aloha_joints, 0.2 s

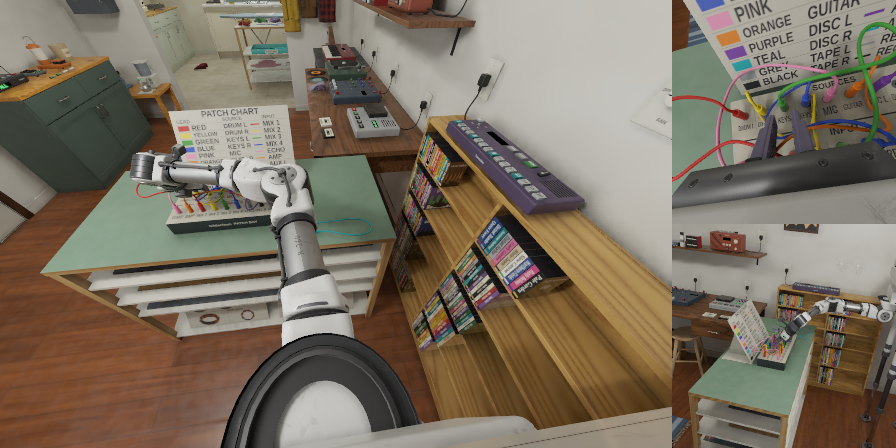R joints -1 93 -95 71 56 -76 78, 887 373 875, 64 0 -77, 1 -100 0, 21. Torso joints 568. Base. Camera 248 -10 1357, 66 -8 -75, -12 -99 0
[-0.019, 1.629, -1.657, 1.238, 0.980, -1.318, 1.354, 0.19, 0.568, 0.000, 0.000, 0.000]

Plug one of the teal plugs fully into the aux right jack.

[0.014, 1.701, -1.593, 1.354, 1.056, -1.463, 1.412, 0.27, 0.569, 0.000, 0.000, 0.000]
